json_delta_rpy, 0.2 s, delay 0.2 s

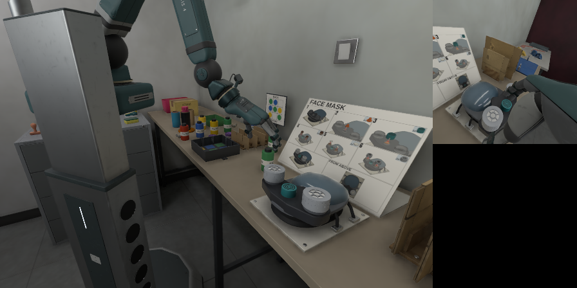R 91 -497 210, 38 -21 -90, -50 -86 -1, 87, tips 15 -4 124, 21 98 125, 4 98 125. Base. Camera -492 -613 420, 85 38 -36, 40 -92 -3

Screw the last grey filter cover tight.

{"done": true}
